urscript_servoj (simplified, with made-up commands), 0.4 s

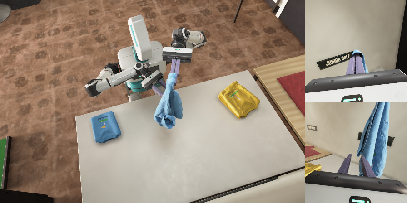R joints 124 23 -80 122 -137 75 87, 472 73 392, 88 46 -7, 47 -88 0, 38. L joints 150 23 -94 62 98 -53 -150, 565 61 660, 91 -42 -9, -42 -91 0, 2. Torso joints 201. Base. Camera 1013 -99 1344, -49 7 -87, 26 96 -7
right: servoj([2.1563, 0.3981, -1.4014, 2.1268, -2.3935, 1.3052, 1.5160])
right: rq_move(179)
left: servoj([2.6267, 0.3991, -1.6423, 1.0889, 1.7101, -0.9237, -2.6217])
left: rq_move(251)
set_torso([0.201])
set_base([0.000, 0.000, 0.0000])

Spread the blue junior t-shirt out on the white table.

right: servoj([2.1491, 0.3863, -1.4012, 2.1078, -2.3966, 1.3101, 1.5276])
right: rq_move(185)
left: servoj([2.6269, 0.3989, -1.6426, 1.0889, 1.7096, -0.9233, -2.6207])
left: rq_move(254)
